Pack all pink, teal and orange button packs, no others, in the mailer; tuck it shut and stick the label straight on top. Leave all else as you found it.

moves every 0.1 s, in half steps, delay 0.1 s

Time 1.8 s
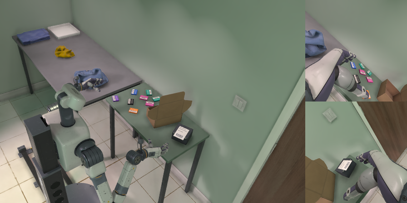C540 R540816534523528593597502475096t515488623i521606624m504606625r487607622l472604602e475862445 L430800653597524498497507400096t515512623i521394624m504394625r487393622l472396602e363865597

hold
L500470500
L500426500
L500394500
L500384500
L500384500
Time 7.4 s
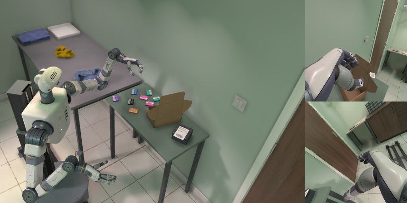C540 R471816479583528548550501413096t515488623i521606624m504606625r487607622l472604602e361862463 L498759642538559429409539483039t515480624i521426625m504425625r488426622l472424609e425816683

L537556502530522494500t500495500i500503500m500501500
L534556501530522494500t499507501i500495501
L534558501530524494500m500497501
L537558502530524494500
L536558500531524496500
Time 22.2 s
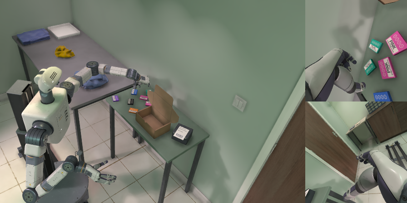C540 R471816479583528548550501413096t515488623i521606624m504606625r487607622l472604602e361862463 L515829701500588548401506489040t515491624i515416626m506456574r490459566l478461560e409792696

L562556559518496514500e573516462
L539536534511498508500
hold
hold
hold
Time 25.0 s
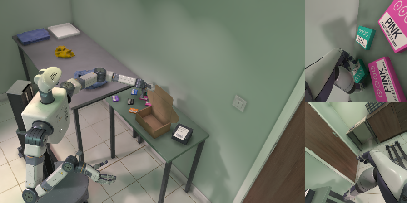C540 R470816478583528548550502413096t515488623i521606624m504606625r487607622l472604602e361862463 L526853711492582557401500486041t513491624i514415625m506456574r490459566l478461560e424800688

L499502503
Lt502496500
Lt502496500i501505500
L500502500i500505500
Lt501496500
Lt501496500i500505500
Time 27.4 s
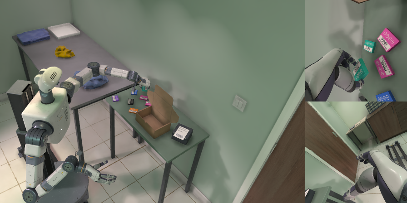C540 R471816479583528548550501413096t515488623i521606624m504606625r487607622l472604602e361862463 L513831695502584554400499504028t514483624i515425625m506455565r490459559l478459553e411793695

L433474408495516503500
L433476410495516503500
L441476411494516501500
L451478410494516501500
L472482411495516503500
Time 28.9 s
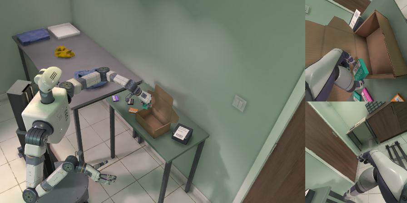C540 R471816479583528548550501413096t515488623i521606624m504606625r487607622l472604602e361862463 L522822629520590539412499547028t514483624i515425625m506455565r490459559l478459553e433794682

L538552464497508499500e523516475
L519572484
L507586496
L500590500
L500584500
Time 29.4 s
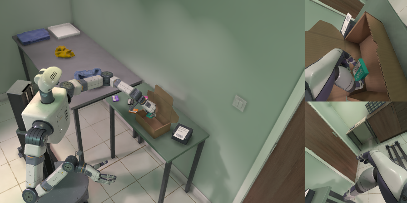C540 R471816479583528548550501413096t515488623i521606624m504606625r487607622l472604602e361862463 L529839623521591536414500551028t514483624i515425625m506455565r490459559l478459553e440799675

L500570500
L500550500
L498526501
L498510501
hold
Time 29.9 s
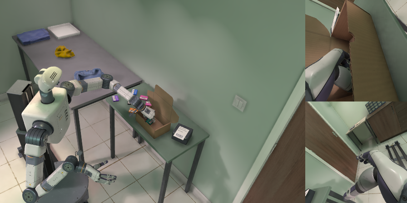C540 R471816479583528548550502413096t515488623i521606624m504606625r487607622l472604602e361862463 L529852623522591536414500551028t514483624i515425625m506455565r490459559l478459553e438805675

L500502500
hold
Lt500495500i500505500r500499499
Lt500498500i500502500r500499500
Lt500501500i500499500r500501500
Lt500503500i500497500r500501500
Lt500505500i500495500
hold
Li501496500
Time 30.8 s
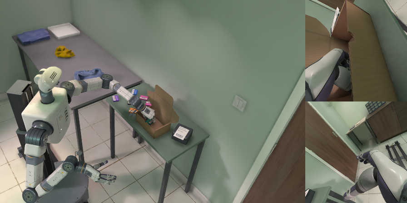C540 R470816479583528548550501413096t515488623i521606624m504606625r487607622l472604602e361862463 L529852623522591536414500551032t514487624i515423625m506455565r490459559l478459553e438806675

Li501496500
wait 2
L500498500i500496500m500500502r500500502l500500501
L500478500t501501500i500495500m500501505r500500503
L502450499m500500506r500500504l500500502e504476503
L502420499i500500501m500500505r500500504l501502503e504464504
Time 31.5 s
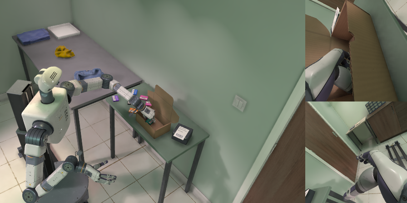C540 R471816479583528548550502413096t515488623i521606624m504606625r487607622l472604602e361862463 L529851623521591536414500551038t514489624i515416625m506456567r490459560l478459554e438805675

L498402501t500502500i500500501m500500504l501502503
L496400504500502500500r500500502l501501503
L490408512502506499500t500501500r500500502l500500502
L473432531501514497500i500500499l500500502
L453458550501522497500
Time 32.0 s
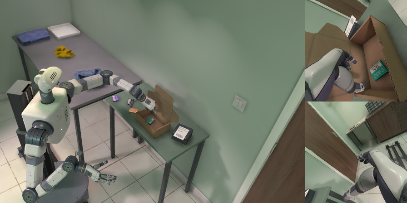C540 R471816478583528548550502413096t515488623i521606624m504606625r487607622l472604602e361862463 L528828624522590536415500553041t515491624i515415626m506456574r490460565l479461558e439796676

L438486568503530496500m500500501
L432502578502534495500
L436512587502536495500
L443514593502536495500
L452518597503538496500
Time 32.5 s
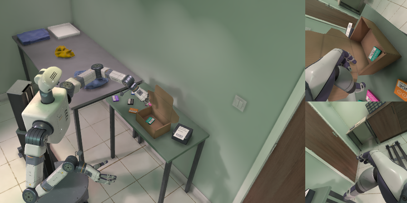C540 R471816479583528548550501413096t515488623i521606624m504606625r487607622l472604602e361862463 L514823641535589530432502573040t515491624i515415625m506456574r490460566l479461559e417793693

L459522598503538496500
L467526601503536496500
L473526598502536495500
L482526589502536495500
L494526579502538495500
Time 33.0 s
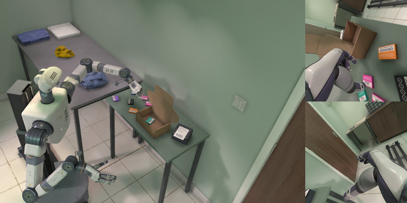C540 R470816479583528548550501413096t515488623i521606624m504606625r487607622l472604602e361862463 L504829666547586519459503591040t515491624i515415625m506456575r490460566l479461559e396789700

L516524555503538496500
L536522533504538496500
L562520508504538494500e584526476
L580518490504536494500
L595516476504536494500
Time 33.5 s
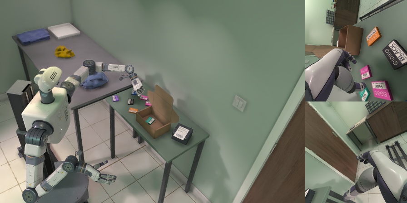C540 R471816479583528548550501413096t515488623i521606624m504606625r487607622l472604602e361862463 L510835678555584503491502600041t515491624i515415625m506456575r490460566l479461559e404792698

L593518472504534496500
L561512479504522498500
hold
L500498504
hold
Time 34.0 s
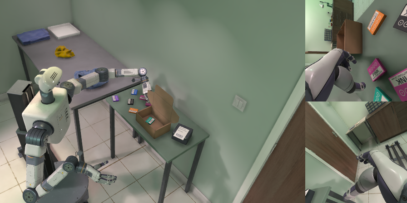C540 R471816478583528548550502413096t515488623i521606624m504606625r487607622l472604602e361862463 L528838672556582492515500599041t515491624i515415625m506456575r490460566l479461559e429797685

hold
L502524499
L500546500
L499556503
L501554502
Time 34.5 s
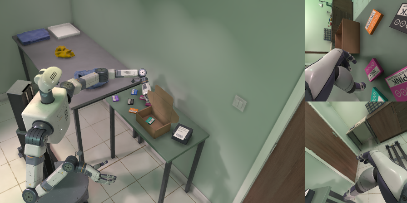C540 R471816478583528548550502413096t515488623i521606624m504606625r487607622l472604602e361862463 L528842672557582492514500599041t515491624i515415625m506456575r490460566l479461559e429799685

L501542502
L500528500
L500520500
L500516500
L500510500
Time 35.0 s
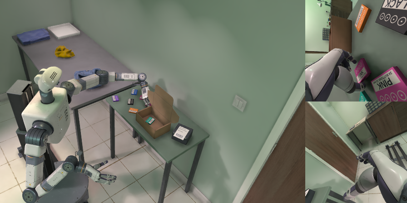C540 R471816479583528548550501413096t515488623i521606624m504606625r487607622l472604602e361862463 L528852673557582492514500599041t515491624i515415625m506456575r490460566l479461559e429803683

L500504500
hold
Lt501495500i500506500
hold
hold
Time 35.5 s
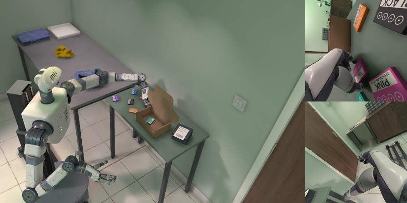C540 R470816479583528548550501413096t515488623i521606624m504606625r487607622l472604602e361862463 L528853673557582492514500599038t514490624i515417625m506456575r490460566l479461559e429804683

Lt501496500i501505500
Li501505500
Lt501496500
Lt501496500i500505500
Lt501496500
Lt501496500i500504500
Li501503500m500500499
Lt501494500i501506500m500500497r500500497l500500498
Ll501500497
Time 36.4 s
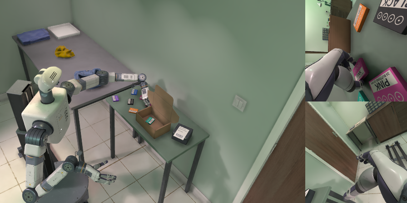C540 R470816479583528548550502413096t515488623i521606624m504606625r487607622l472604602e361862463 L528853673557582492514500599029t514484624i515423625m506456574r490460566l479461559e429804683

Lt501493499i501507499m500500497r500500497
Lt501493499i501508499m500500497r500500497l501499497
L500504500500500500500
Lm500500497r500500497l500500498
Lt501493499m500500497r500499498l500499498
L501490502
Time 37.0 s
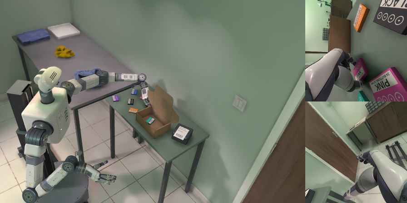C540 R470816479583528548550502413096t515488623i521606624m504606625r487607622l472604602e361862463 L528853673557582492514500599027t514483624i515425625m506456568r490460560l479460554e429804683

L501468502e498480505
L496438500500496500500m500500499r500499499e482468518
L486414498500492500500
L465408497500488500500
L442416495500488500500
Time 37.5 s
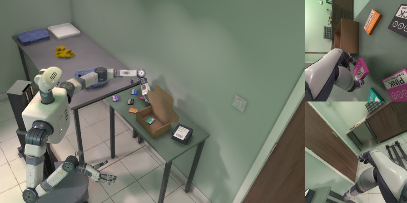C540 R471816479583528548550502413096t515488623i521606624m504606625r487607622l472604602e361862463 L526839673557582494510500599027t515483624i515425625m506456566r490458559l479459553e426798687

L422432491500490500500
L414442484497490499500
L419454471497488499500
L430464452498488501500
L443476430501490502500
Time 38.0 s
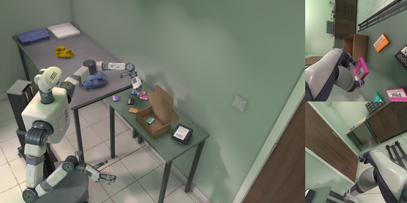C540 R470816479583528548550501413096t515488623i521606624m504606625r487607622l472604602e361862463 L506824668558582500499500600027t515483624i515425625m506456566r490458558l479459553e403791698

L459486411500490500500
L476494401498490501500
L493500399498488501500
L514502402498488501500
L535502407500488500500
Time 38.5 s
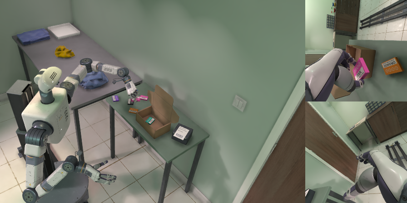C540 R470816479583528548550501413096t515488623i521606624m504606625r487607622l472604602e361862463 L499821645557582507489500599027t515483624i515425625m506456566r490458558l479459553e397789700

L557500416500490500500e585514474
L574502424500490500500e595512462
L587500428499488498500e601514452
L591504431499488498500e601512443
L592502433500488500500
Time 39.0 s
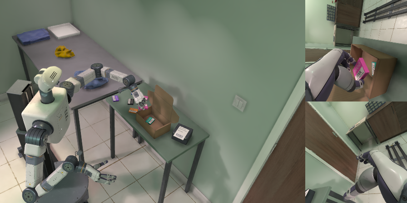C540 R471816479583528548550501413096t515488623i521606624m504606625r487607622l472604602e361862463 L516821625556582512479500598027t515483624i515425625m506456566r490458558l479459553e419793692

L593502432500488500500
L590506433500488500500
L585512438499488498500
L569528450499492498500
L545552469500494500500
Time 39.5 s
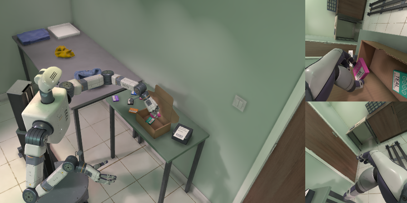C540 R471816479583528548550502413096t515488623i521606624m504606625r487607622l472604602e361862463 L539823607554582517469500595027t515483624i515425625m506456566r490458558l479459553e442795673

L523574489e513522480
L510586497
L503588501
L500588500
L498570501
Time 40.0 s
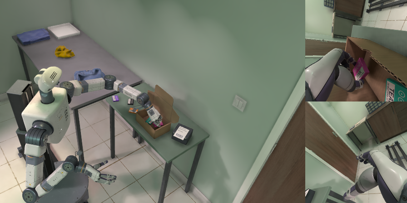C540 R471816479583528548550501413096t515488623i521606624m504606625r487607622l472604602e361862463 L543843605554582519467500595027t515483624i515425625m506456566r490458558l479459553e446802667

L498550501
L500526500
L500512500
hold
hold
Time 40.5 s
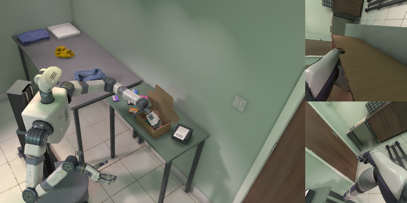C540 R471816479583528548550501413096t515488623i521606624m504606625r487607622l472604602e361862463 L543852605554582519467500595027t514483624i515425625m506456566r490458558l479459553e445807666

hold
hold
L498500501
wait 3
Lt500497500i500504500
Lt501500500i500501500
Lt500502500i500498500
Lt500504500i500496500
Lt500505500i500494500m500500502r500500502l500500502
Lm500500505r500501504l500501502
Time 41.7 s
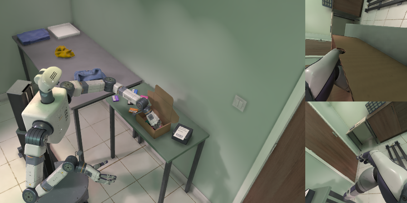C540 R471816479583528548550502413096t515488623i521606624m504606625r487607622l472604602e361862463 L543852605554582519467500595031t514485624i515422625m506456566r490458558l479459553e445807667

Lm500500506r500501505
Lt501500500m500500505r500501504l500500502
L500486500t501501500m500500503r500501503l500500502
L500462500m500500502
L500432500r500500502l500500502
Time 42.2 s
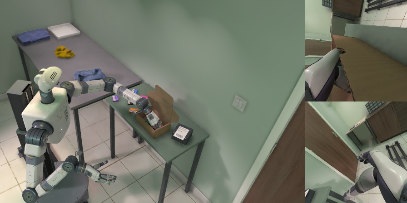C540 R471816479583528548550502413096t515488623i521606624m504606625r487607622l472604602e361862463 L543851605554582519467500595037t515489624i515418625m506456573r491460564l479460556e445806667

L500408500m500500501e504456507
L497396504t500502500i501497500l500500502
L491402509500502500500
L475424521500508500500i500498500l501501501
L456450542500514500500
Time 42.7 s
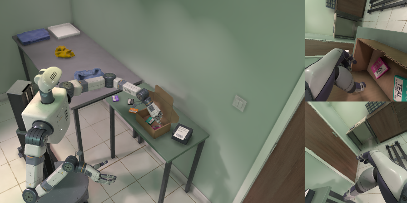C540 R471816478583528548550502413096t515488623i521606624m504606625r487607622l472604602e361862463 L542829605554582518468500595040t515491624i515416626m506456574r490460566l478460559e445797669

L436480560500520500500
L424496573500524500500
L418506578500524500500
L417510576500526500500
L419514576501526502500
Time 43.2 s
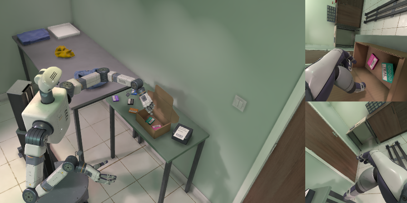C540 R471816479583528548550501413096t515488623i521606624m504606625r487607622l472604602e361862463 L526823620557581509485500599040t515491624i515415625m506456574r491460566l479461559e430796684

L421520575501526502500
L424530571499526503500
L427542569498526501500
L429550568500526500500
L429558568501526502500
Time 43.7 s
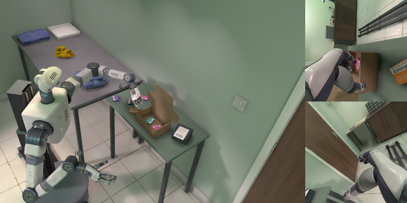C540 R471816479583528548550501413096t515488623i521606624m504606625r487607622l472604602e361862463 L506829639558582495508500600040t515491624i515415625m506456574r491460566l479461559e409794696

L444546554501520502500
L473524527
hold
L502502499
hold
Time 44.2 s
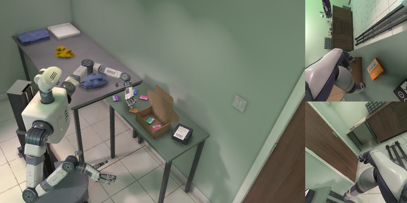C540 R470816479583528548550501413096t515488623i521606624m504606625r487607622l472604602e361862463 L495838649556582488521500598040t515491624i515415625m506456574r491460566l479461559e398791700

L500504500
L500522500
L500544500
L500556500500498500500
L500554500
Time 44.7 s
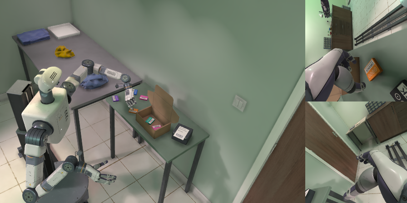C540 R471816479583528548550502413096t515488623i521606624m504606625r487607622l472604602e361862463 L495842649556582488521500598040t515491624i515415625m506456574r491460566l479461559e399792699

L500540500
L500528500
L502518499
L500518500
L500512500
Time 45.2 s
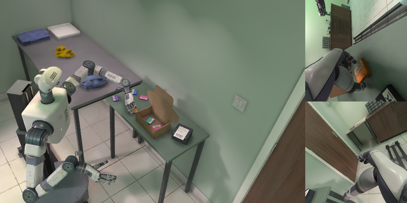C540 R471816479583528548550501413096t515488623i521606624m504606625r487607622l472604602e361862463 L495852649556582488520500598040t515491624i515415625m506456574r491460566l479461559e400794699

hold
hold
Lt501495500i501505500
hold
Lt501495500
Lt501496500i501505500
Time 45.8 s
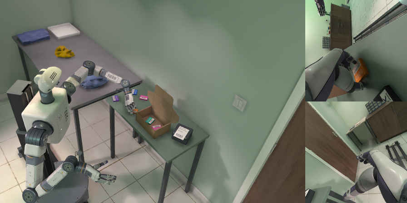C540 R470816478583528548550502413096t515488623i521606624m504606625r487607622l472604602e361862463 L495853649557582488520500598036t514488624i515417625m506456574r491460566l479461559e400794699

Lt501496500
Li500505500
Lt501496500i500505500
Lt501496500i501505500
Li501505500
Lt501496500i501505500
Lt501496500i501505500
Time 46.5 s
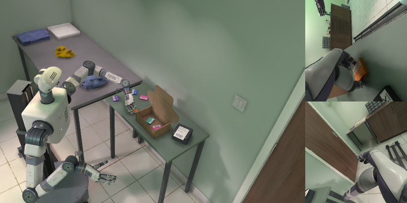C540 R470816478583528548550502413096t515488623i521606624m504606625r487607622l472604602e361862463 L495853649557582488520500598029t514483624i514422625m506456574r491460566l479461559e400794699

Lt501497500i501504500r500500499
Lt501494499i501507499m500500497r500500497l500500498
hold
Lt501494499i501508499m500500497r499500497l500500497
Lm500500497r499500497
Lm500500497r500500497l500500498
Lm500500497r500500497l500499498
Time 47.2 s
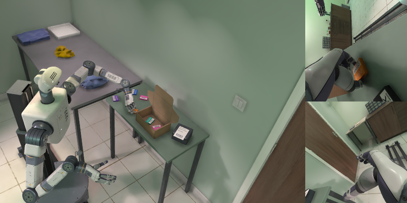C540 R470816478583528548550502413096t515488623i521606624m504606625r487607622l472604602e361862463 L495853649557582488520500598027t514482624i514423625m506456570r490460562l479461556e400794699

L500490500500498500500
L500468500m500500497r500499498l500499498
L500436500500492500500
L499406498500486500500
L505398493500482500500
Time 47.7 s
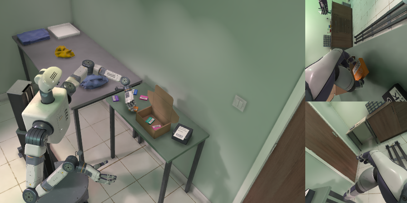C540 R471816479583528548550502413096t515488623i521606624m504606625r487607622l472604602e361862463 L495844649557582491516500599027t515482624i515424625m506456566r490459559l478460553e399792699

L516406483500482500500
L531428469500482500500
L549448454500480500500e550510489
L566468439500480500500e573514477
L578484428500480500500e589516467
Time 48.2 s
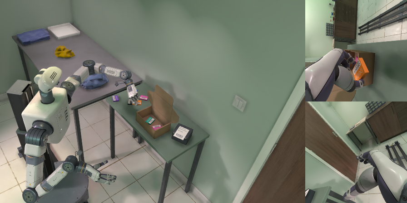C540 R471816479583528548550501413096t515488623i521606624m504606625r487607622l472604602e361862463 L503825642558582501499500600027t515482624i515424625m506456565r490459559l478460553e402792698

L582496422500480500500
L585496420500480500500
L584496421499480498500
L584496421499480498500
L585498423500482500500
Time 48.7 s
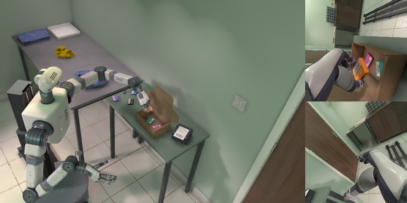C540 R471816479583528548550501413096t515488623i521606624m504606625r487607622l472604602e361862463 L524823622556582511482500598027t515482624i515424625m506456565r490459559l478460553e426796687

L583500424500482500500
L572514433499484498500
L552536452499488498500
L531562472500492500500e523518469
L513582489e504524489
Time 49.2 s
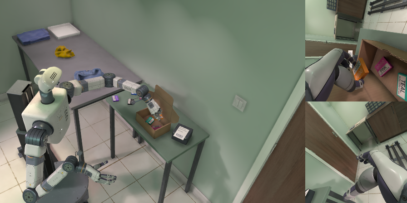C540 R471816478583528548550502413096t515488623i521606624m504606625r487607622l472604602e361862463 L542827605554582518469500595027t515482624i515424625m506456565r490459559l478460553e445798669

L504588498
L501588502
L500570500
L500550500
L500526500
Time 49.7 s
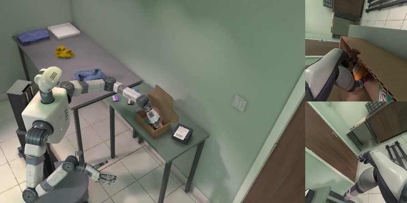C540 R471816479583528548550502413096t515488623i521606624m504606625r487607622l472604602e361862463 L543847605554582518468500595027t515482624i515424625m506456565r490459559l478460553e445805667

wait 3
Lt500495500i500505500r500499499
Lt500498500i500502500r500499500
Lt500501500i500499500r500501500
Lt500503500i500497500r500501500
Lt500505500i500495500
Lt500505500i500495500m500500504r500500503l500501502
Lt501504500m500500506r500500504l500501504
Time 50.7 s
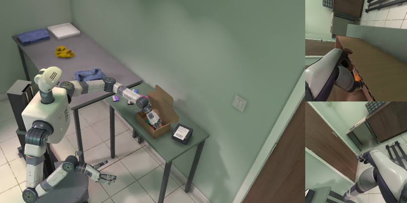C540 R471816479583528548550502413096t515488623i521606624m504606625r487607622l472604602e361862463 L543849605554582518468500595032t514485624i514420625m506456565r490459558l478460553e445807667

Lt501502500m500500506
L500496500t501502500m500500505r500500502l500500503
L500474500t500501500r500500502
L500446500l501500502
L500416500r500500502
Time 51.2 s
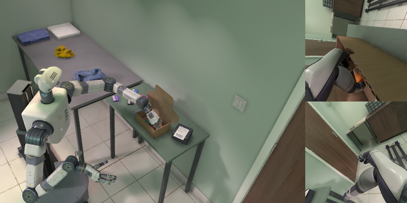C540 R471816479583528548550502413096t515488623i521606624m504606625r487607622l472604602e361862463 L543848605554582518468500595038t515490624i515417625m506457573r490459563l478461558e445806667

L496400502t500502500i500498500r500500502
L487404511l500500501e496454515
L476422523e487464524
L456450546500498500500e463478547
L439474566
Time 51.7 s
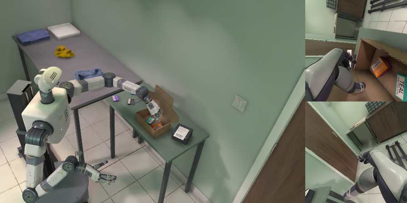C540 R471816478583528548550502413096t515488623i521606624m504606625r487607622l472604602e361862463 L540825607554582518468500595040t515491624i514415625m506456574r490459566l479461560e444797670

L426490576500498500500
L423498578500498500500
L421500579
L421500579
L420500582501498502500
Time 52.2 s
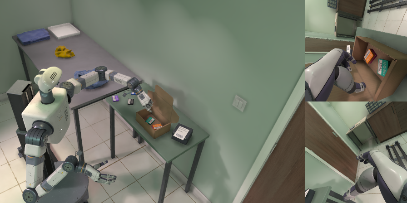C540 R471816479583528548550501413096t515488623i521606624m504606625r487607622l472604602e361862463 L522821626555582519466500594040t515491624i514415625m506456574r490459566l479461560e426795687

L422498581
L419498580
L423498578500498500500
L437500576
L455502576
